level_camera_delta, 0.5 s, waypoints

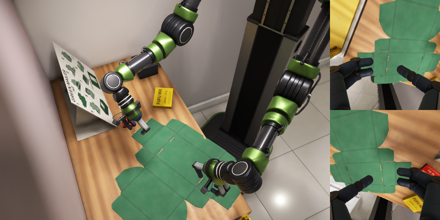R -124 986 669, 15 98 -12, -74 19 65, 46, tips 0 -32 129, 12 31 131, -12 31 131. L 136 985 443, -14 98 13, -74 -19 64, 46, tips 0 32 129, 12 -31 131, -12 -31 131. Base. Camera 1158, -1 79 62, 100 1 0

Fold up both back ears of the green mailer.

R499613500500500500501t500500500i500500500m500500500 L499613500500500500501t500500500i500500500m500500500 B500500500
